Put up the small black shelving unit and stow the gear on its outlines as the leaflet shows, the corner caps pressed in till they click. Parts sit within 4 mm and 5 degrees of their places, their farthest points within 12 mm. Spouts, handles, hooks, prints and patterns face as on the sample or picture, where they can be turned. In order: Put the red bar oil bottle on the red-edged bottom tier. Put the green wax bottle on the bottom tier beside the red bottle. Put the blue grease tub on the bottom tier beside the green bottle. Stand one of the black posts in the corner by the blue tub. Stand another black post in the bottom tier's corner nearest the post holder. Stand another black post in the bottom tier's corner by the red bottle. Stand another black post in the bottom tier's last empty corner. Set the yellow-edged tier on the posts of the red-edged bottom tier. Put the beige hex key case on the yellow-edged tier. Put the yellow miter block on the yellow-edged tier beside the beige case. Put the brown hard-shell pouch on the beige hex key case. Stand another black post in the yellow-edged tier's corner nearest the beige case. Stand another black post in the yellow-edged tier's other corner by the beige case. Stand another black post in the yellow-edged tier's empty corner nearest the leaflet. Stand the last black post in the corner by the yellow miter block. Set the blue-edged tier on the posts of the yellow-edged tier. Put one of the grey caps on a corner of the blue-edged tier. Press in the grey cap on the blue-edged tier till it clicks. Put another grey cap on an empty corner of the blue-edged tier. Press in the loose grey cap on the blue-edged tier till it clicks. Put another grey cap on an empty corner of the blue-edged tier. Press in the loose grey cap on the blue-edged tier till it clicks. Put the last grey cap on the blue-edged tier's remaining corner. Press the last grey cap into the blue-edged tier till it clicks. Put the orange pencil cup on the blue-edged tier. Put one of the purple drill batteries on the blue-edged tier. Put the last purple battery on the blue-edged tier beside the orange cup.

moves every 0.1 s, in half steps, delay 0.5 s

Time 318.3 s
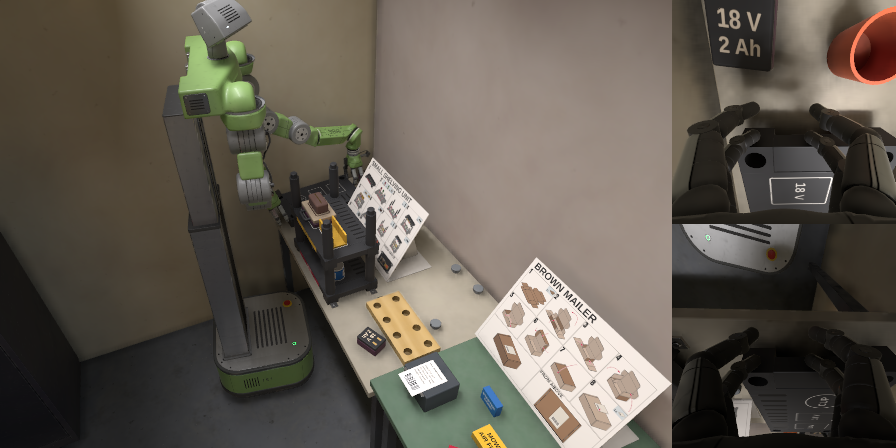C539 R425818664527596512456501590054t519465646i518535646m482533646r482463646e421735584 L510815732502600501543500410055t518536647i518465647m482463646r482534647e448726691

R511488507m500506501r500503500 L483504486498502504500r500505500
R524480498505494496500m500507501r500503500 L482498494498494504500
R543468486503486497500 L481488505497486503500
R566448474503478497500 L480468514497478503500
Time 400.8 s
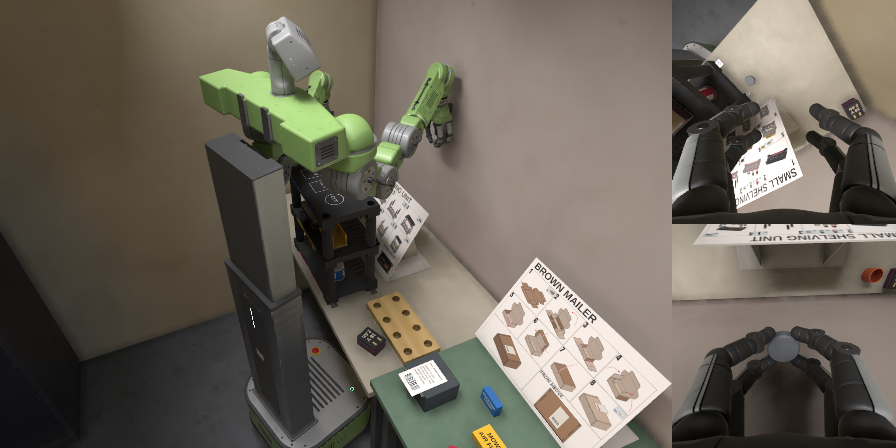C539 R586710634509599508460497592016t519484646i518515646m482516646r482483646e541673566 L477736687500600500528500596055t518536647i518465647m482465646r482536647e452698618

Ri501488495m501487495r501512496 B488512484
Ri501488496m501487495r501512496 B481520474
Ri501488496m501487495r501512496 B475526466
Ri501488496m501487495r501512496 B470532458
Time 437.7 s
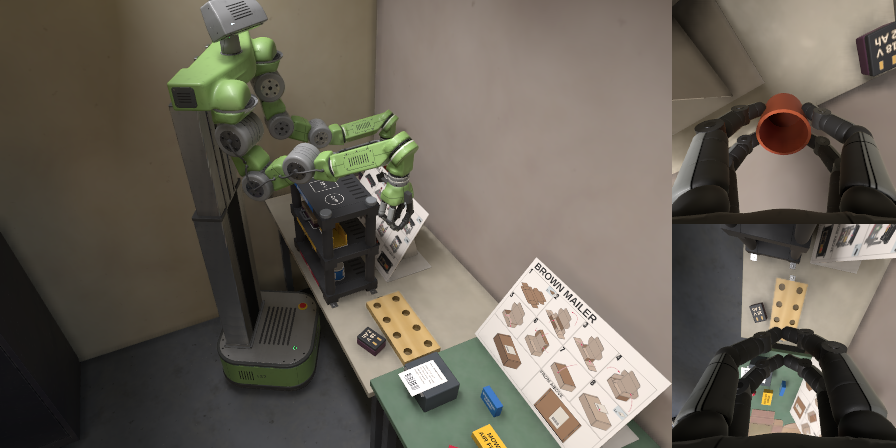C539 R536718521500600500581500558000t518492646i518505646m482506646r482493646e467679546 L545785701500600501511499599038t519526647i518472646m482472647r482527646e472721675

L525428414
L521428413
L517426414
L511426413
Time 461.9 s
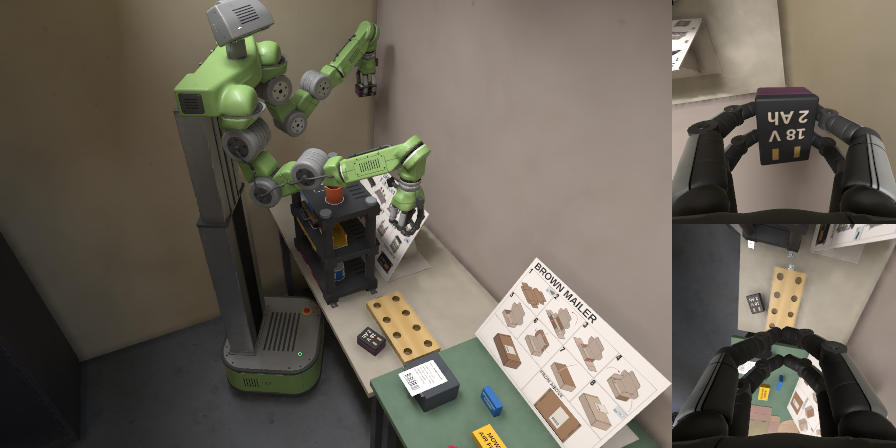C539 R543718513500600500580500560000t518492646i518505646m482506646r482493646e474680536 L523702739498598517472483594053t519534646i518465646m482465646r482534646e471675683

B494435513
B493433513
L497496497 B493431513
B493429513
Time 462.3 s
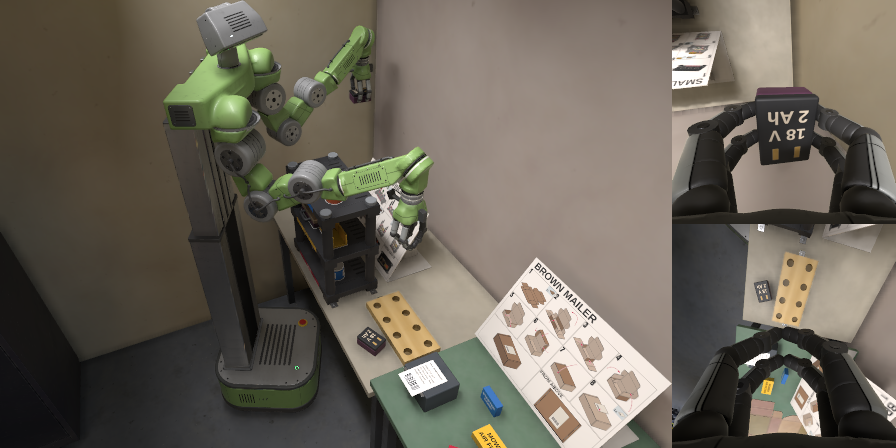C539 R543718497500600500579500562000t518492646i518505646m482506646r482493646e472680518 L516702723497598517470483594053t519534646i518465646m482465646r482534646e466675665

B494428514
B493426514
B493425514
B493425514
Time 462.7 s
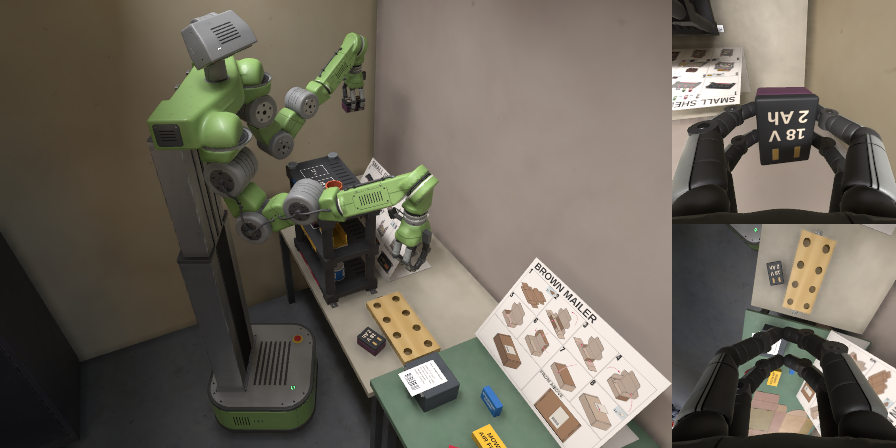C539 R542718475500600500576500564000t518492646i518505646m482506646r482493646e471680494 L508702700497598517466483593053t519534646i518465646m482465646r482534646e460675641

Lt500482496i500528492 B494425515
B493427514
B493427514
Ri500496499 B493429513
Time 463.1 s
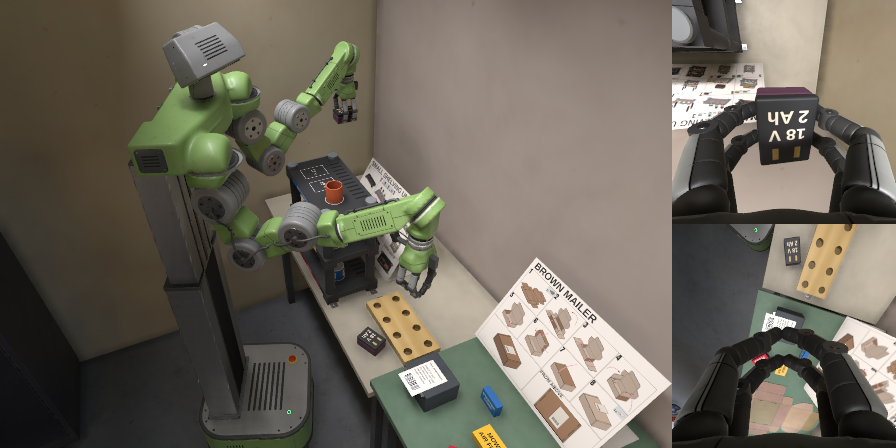C539 R542718451500600500574500568000t518492646i518505646m482506646r482493646e471680467 L499702674496598517463483591053t519534646i518465646m482465646r482534646e454675613

B494430514
B494433513
B494435512
B494438511
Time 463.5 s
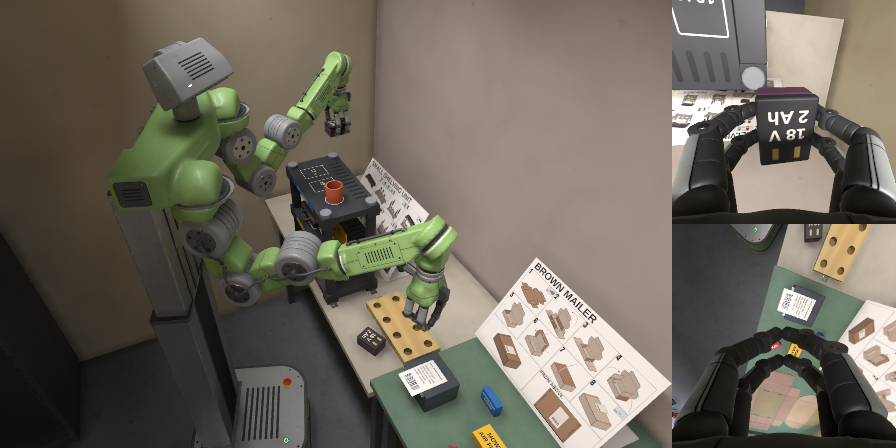C539 R544718426500600500571500570000t518492646i518505646m482506646r482493646e472680439 L492702647495598517459482590053t519534646i518465646m482465646r482534646e448675585

B494442511
B494446511
B495449510
B496453509
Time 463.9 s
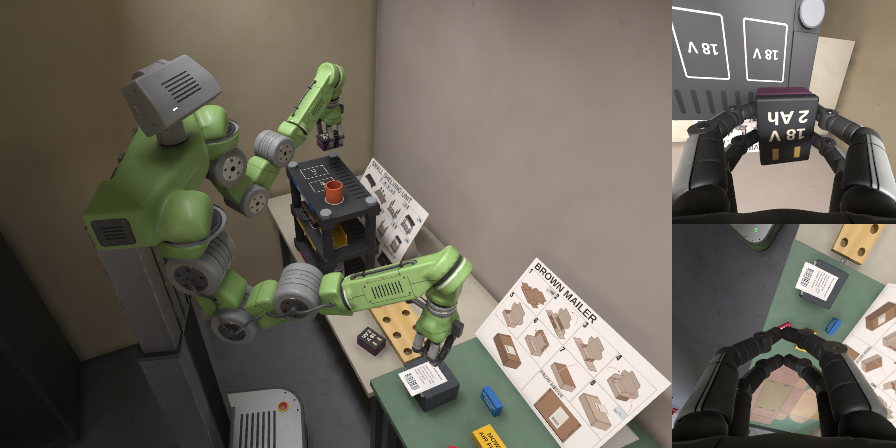C539 R546718403500600500568500573000t518492646i518505646m482506646r482493646e474680413 L485702621495598517456482588053t519534646i518465646m482465646r482534646e445675558

B496458508
B496463507
B497468506
B497473505
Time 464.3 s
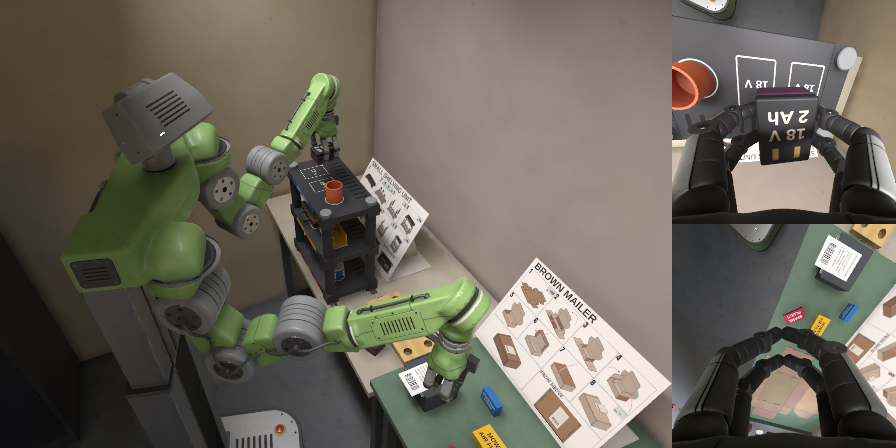C539 R549718383500600500566500575000t518492646i518505646m482506646r482493646e476680391 L481702599494598517453482586053t519534646i518465646m482465646r482534646e442675535

B498478504
B498483503
B499489503
B499495502
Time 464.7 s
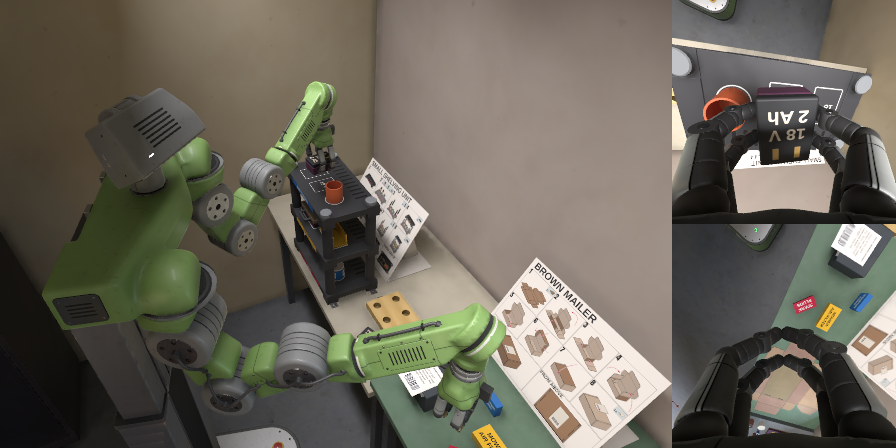C539 R551718368500600500564500577000t518492646i518505646m482506646r482493646e478680375 L478702583494598517451482585053t519534646i518465646m482465646r482534646e441675518

hold
hold
L494508521500502500500
L491514539500504500500
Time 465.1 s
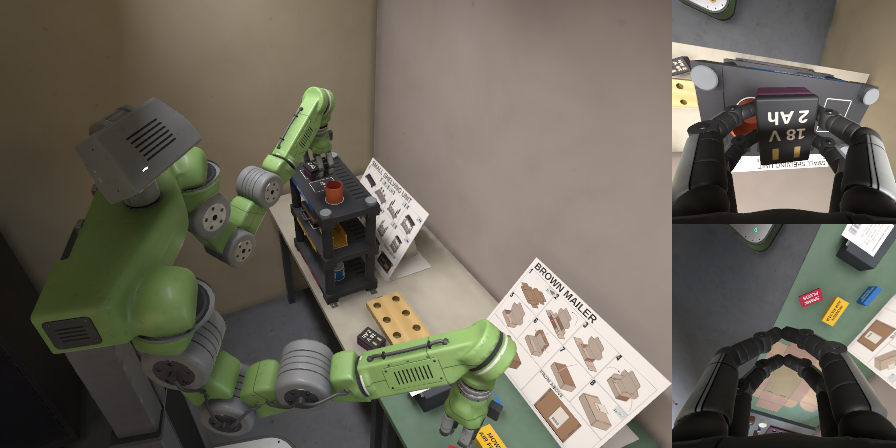C539 R552718361500600500563500578000t518492646i518505646m482506646r482493646e479680366 L477702575493598517450482585053t519534646i518465646m482465646r482534646e441675509

L486524561499506498500
L484528581500508497500
L480534595502510499500
L479536600502510499500
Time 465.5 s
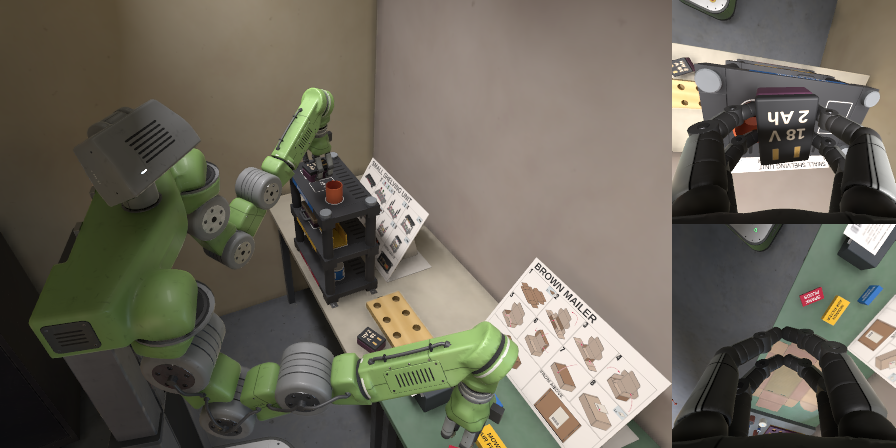C539 R553718360500600500563500578000t518492646i518505646m482506646r482493646e480680365 L476702574493598516449482584053t519534646i518465646m482465646r482534646e440675507

L479536597502510499500
L481532591503510497500
L485528570503508497500
L489522546503504497500
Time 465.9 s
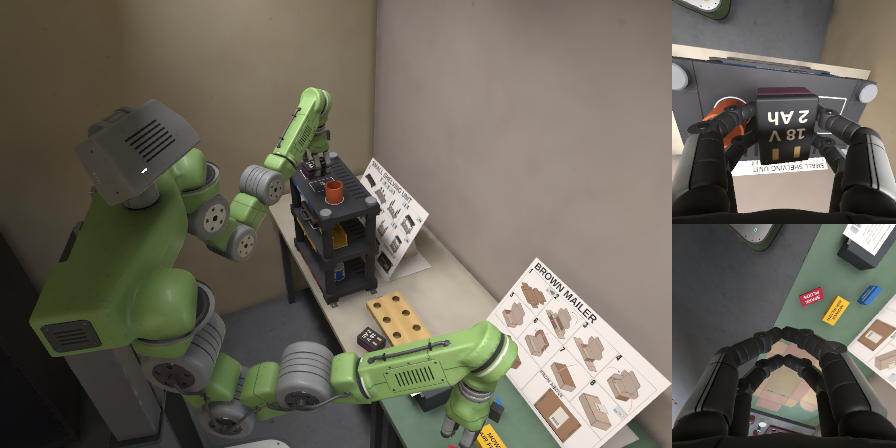C539 R553718360500600500563500578000t518492646i518505646m482506646r482493646e479680365 L475707586494599515453484587053t519534646i518465646m482465646r482534646e442678517

L495516519503502497500
Ri500497498 L498510504
L497506497
L497502497
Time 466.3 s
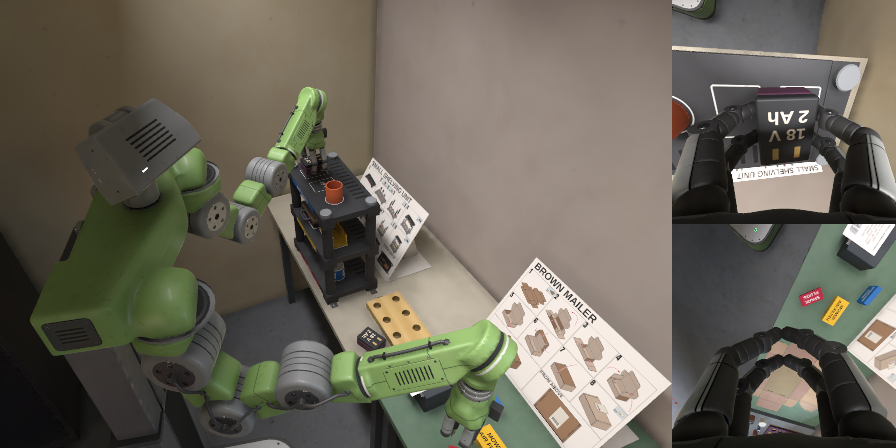C539 R553718361500600500563500578000t518492646i518505646m482506646r482493646e479680365 L471715607496599515459484590053t519534646i518465646m482465646r482534646e442680531

hold
hold
hold
hold
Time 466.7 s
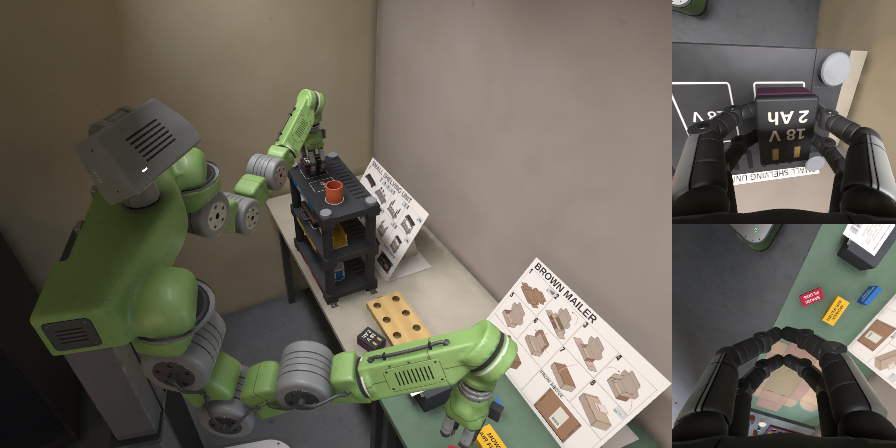C539 R553718360500600500563500578000t518492646i518505646m482506646r482493646e479680365 L470720613497599516461484591053t519534646i518465646m482465646r482534646e442680535

hold
hold
hold
L498494494
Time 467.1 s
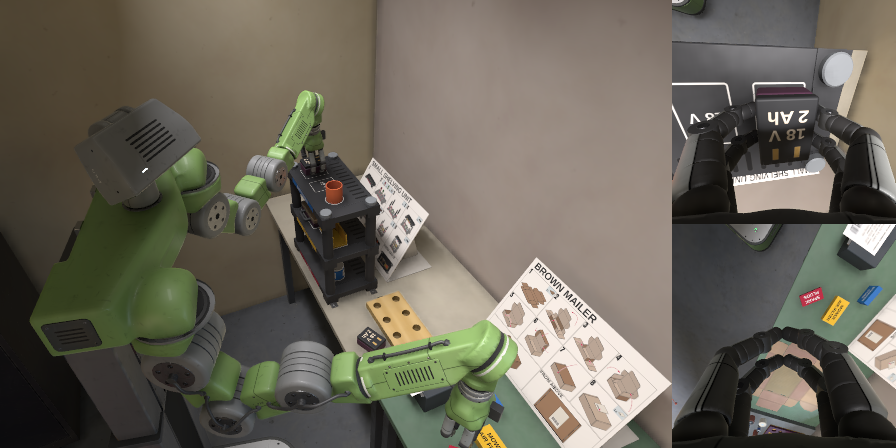C539 R553718360500600500563500578000t518492646i518505646m482506646r482493646e479680365 L470721613497599516461484591053t519534646i518465646m482465646r482534646e442681535

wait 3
L502500496
L503506495500500503500
L503510495
L499508496t500487497i500522494m500521495r500480496
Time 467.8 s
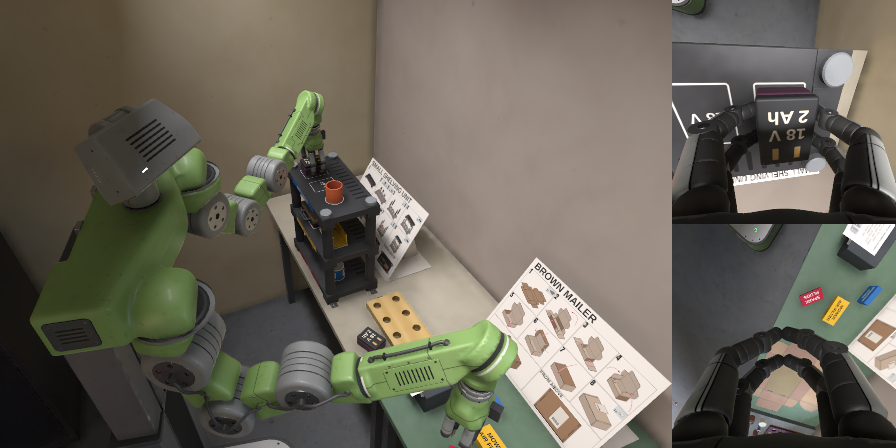C539 R553718360500600500563500578000t518492646i518505646m482506646r482493646e479680365 L470721613497599516461484591053t519534646i518465646m482465646r482534646e442681535

L497504497t500495499i500508499m500507499r500493499
Ri500496499 Lt500501500i500499500m500499500r500501500
Lt500501500i500499500m500499500r500501500
Lt500502500i500499500m500499500r500501500
Lt500502500i500498500m500498500r500502500
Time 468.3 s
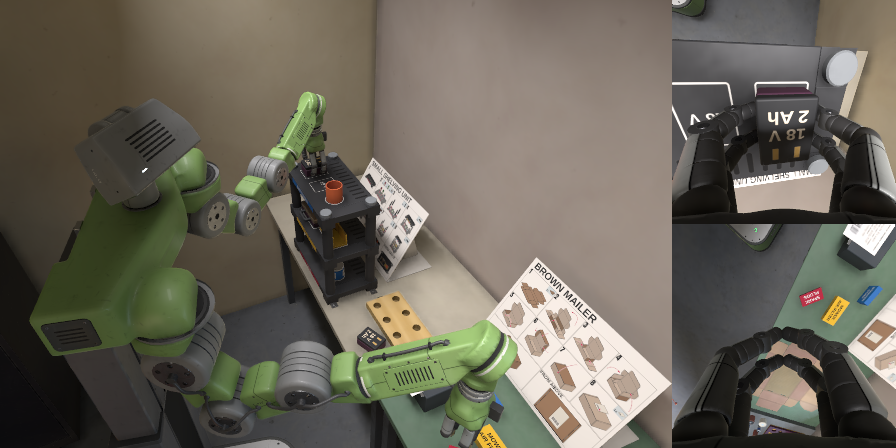C539 R553718360500600500563500578000t518492646i518505646m482506646r482493646e479680365 L471722613496599516461484591053t519534646i518465646m482465646r482534646e442682535

Lt500505500i500495500m500495500r500505500
Li500495500r500505500
Li500497500
Lm500499500
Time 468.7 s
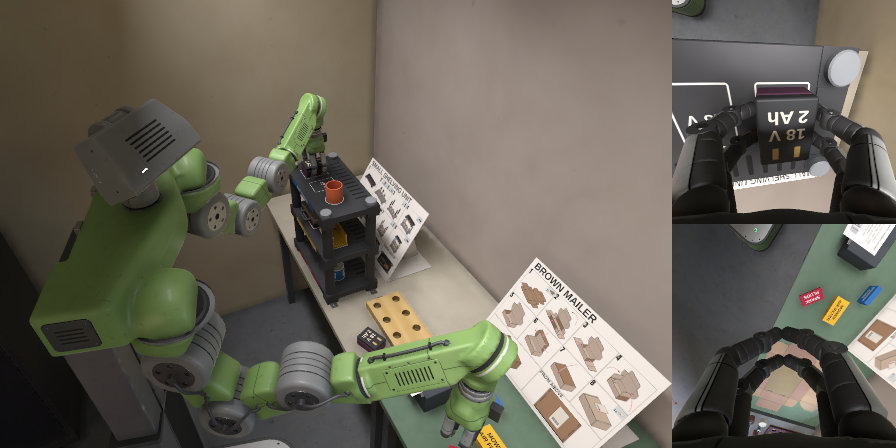C539 R553718360500600500563500578000t518492646i518505646m482506646r482493646e479680365 L471723613496599516461484591057t519536646i518463647m482463647r482537646e442682535

hold
hold
L499476496
L499452496
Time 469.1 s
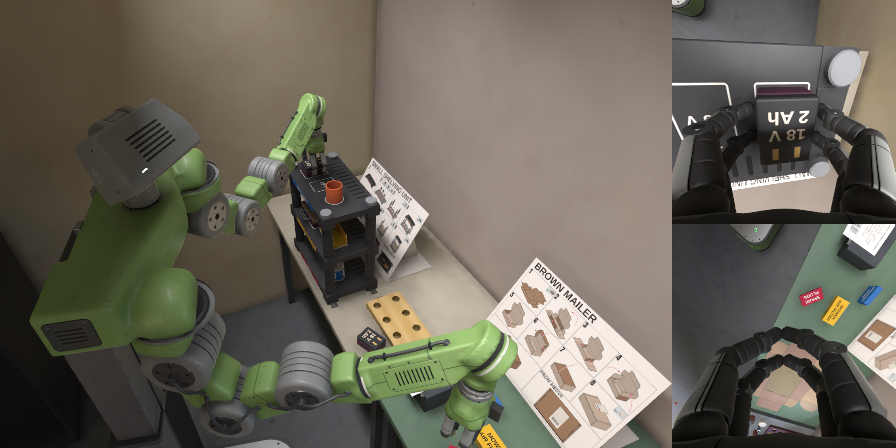C539 R553718360500600500563500578000t518492646i518505646m482506646r482493646e479680365 L471723613496599516461484591065t519541646i518459647m482459647r482540646e442682535

L507422489499500498500
L516412479t500503500i500497500m500497500r500503500
L540422457496500498500t500508500i500492500m500492500r500508500
L559452433494500499500t500513500i500487500m500487500r500513500
L569476417494500499500
L570488409496498498500r500506500e530498452
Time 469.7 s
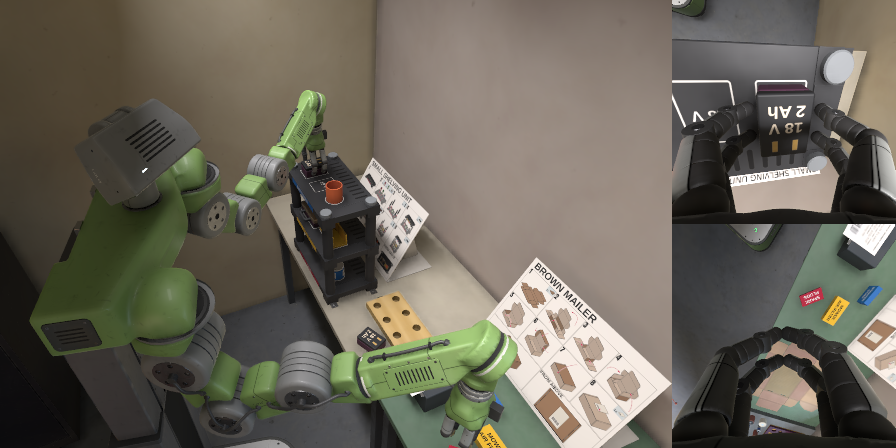C539 R553718360500600500563500578000t518492646i518505646m482506646r482493646e479680365 L471719613496599516461484591067t519542646i518458647m482458647r482542646e443680535

L567496406496498498500e528502449
L564500405496498498500e529506450
L564504405e530508452
L564504405497498500500e530508452
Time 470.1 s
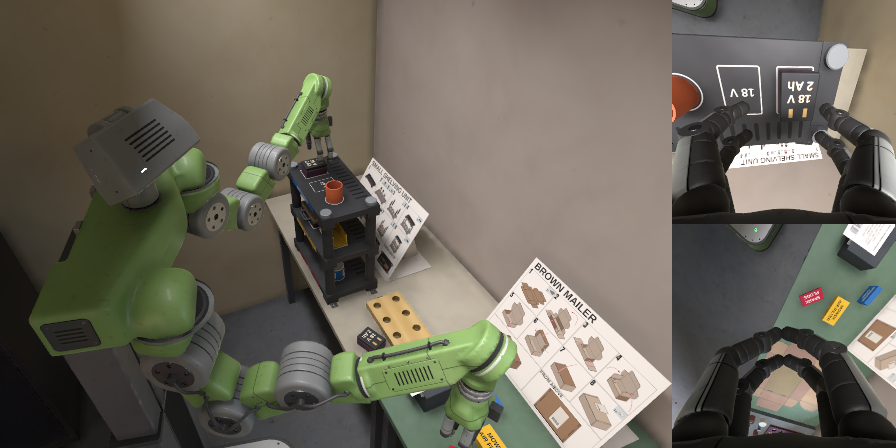C539 R552718360500600500563500578000t518492646i518505646m482506646r482493646e479680365 L479705605497599514461486591082t519549647i518451647m482451647r482549646e446670532

L563508404497498500500e527508451
L559514405496496498500
L555520403496494498500
L549526402497494500500
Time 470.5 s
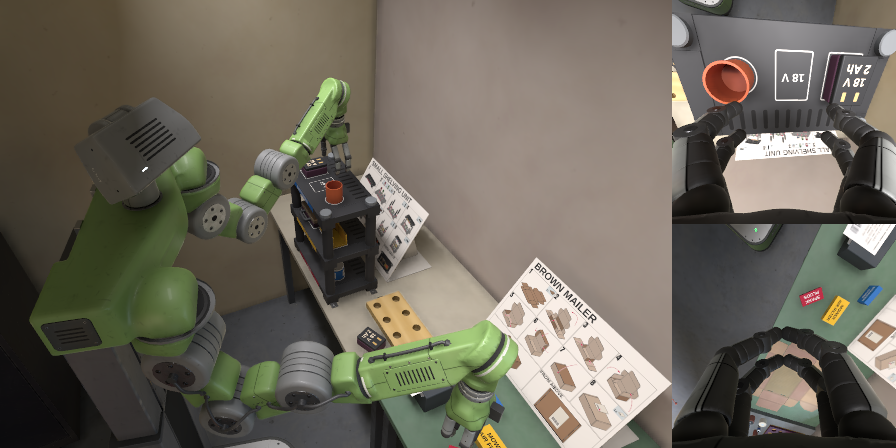C539 R553718360500600500563500578000t518492646i518505646m482506646r482493646e479680365 L493703587498599512460488591094t519555646i518445647m482445647r482555646e452671522

L545538403497494500500
L539546406496492498500
L530556408496490498500e504542455
L523562411496490498500e495540453
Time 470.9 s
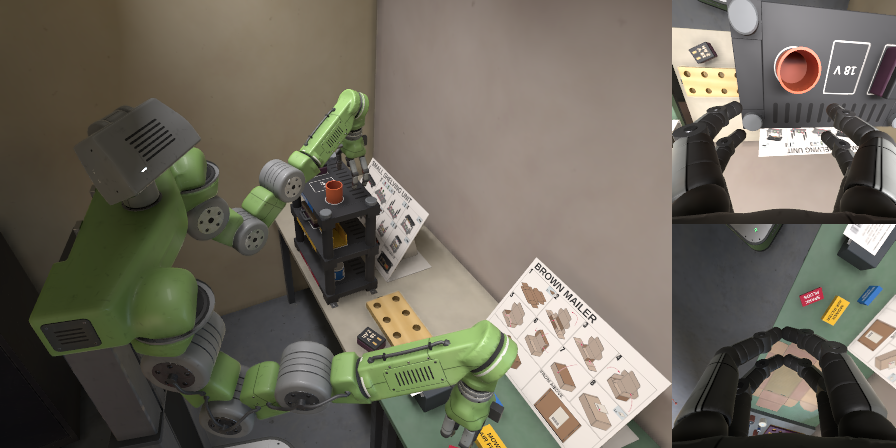C539 R553718360500600500563500578000t518492646i518505646m482506646r482493646e479680365 L506705567498599510458490590094t519555646i518445647m482445647r482555646e456673511

L515572415496488498500e489544452
L509576420497486497500
L504582424499486498500e482556460
L500586428497486500500
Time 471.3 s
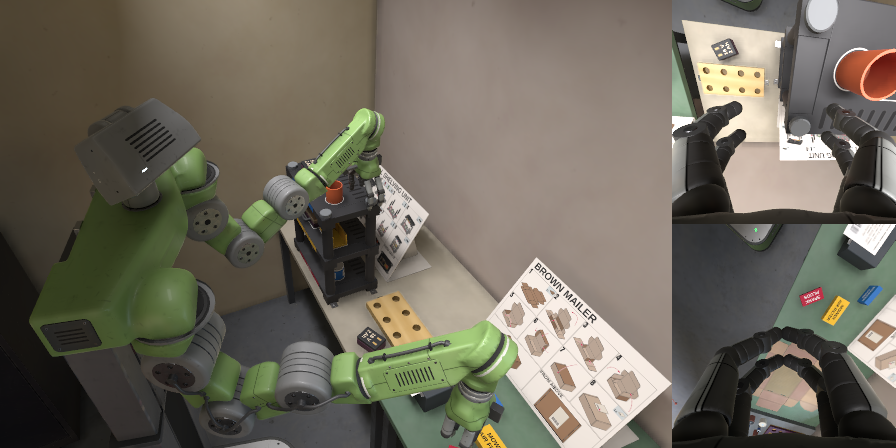C539 R553718360500600500563500578000t518492646i518505646m482506646r482493646e479680365 L516713547498600509453492588094t519555646i518445647m482445647r482555646e459680501

L498590432496488498500
Ri500497498 L498590434496488498500
L499592439497488500500
L498594442497488500500
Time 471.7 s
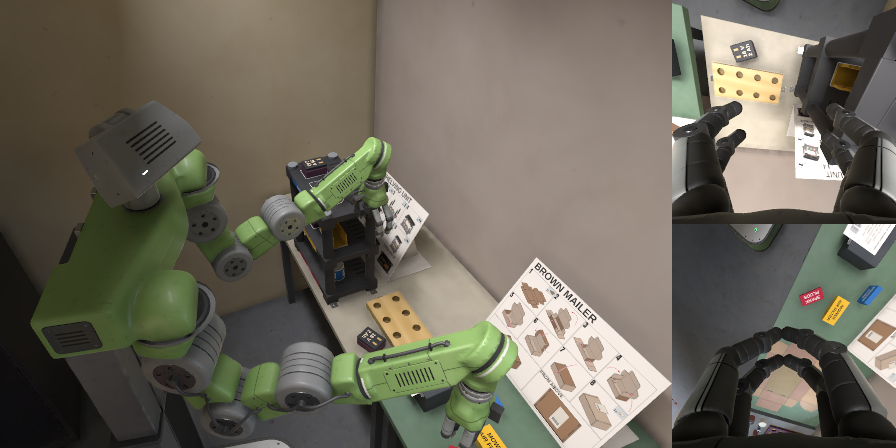C539 R553718360500600500563500578000t518492646i518505646m482506646r482493646e479680365 L520727530499600507446494584094t519555646i518445647m482445647r482555646e456690491

L498600444497488497500
L498600450497490497500
L496602457497490497500
L497604461496492498500
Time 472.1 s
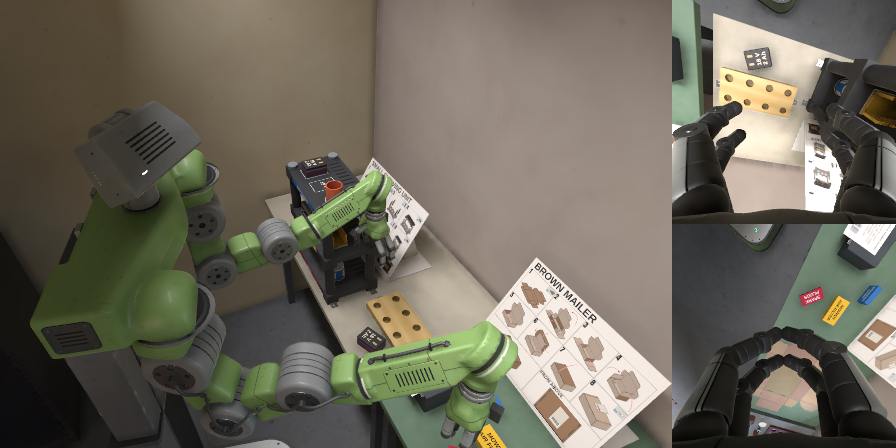C539 R553718360500600500563500578000t518492646i518505646m482506646r482493646e479680365 L520746515499600505438495579094t519555646i518445647m482445647r482555646e452704483

L496608467496492498500
L499606470497494497500
L497606471497494497500
L498600476499494498500
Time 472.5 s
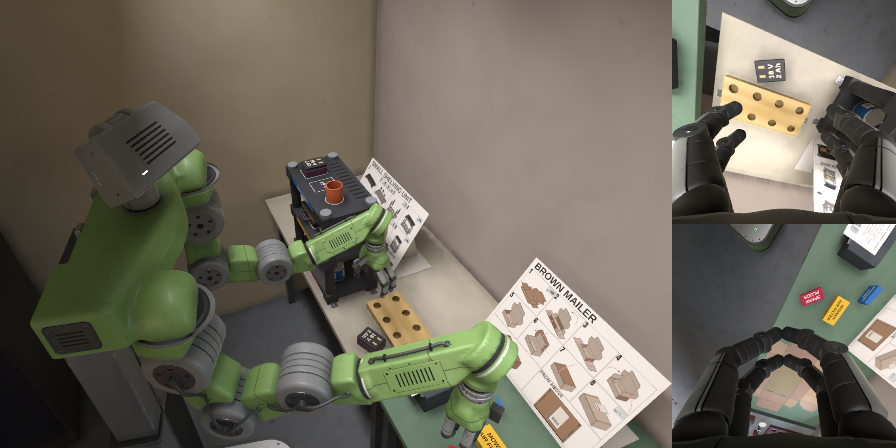C539 R553718360500600500563500578000t518492646i518505646m482506646r482493646e480680365 L520766504499600504432497573094t519555646i518445647m482445647r482555646e448718478

L497582484499496498500
L499558493
L499538498
L498522501
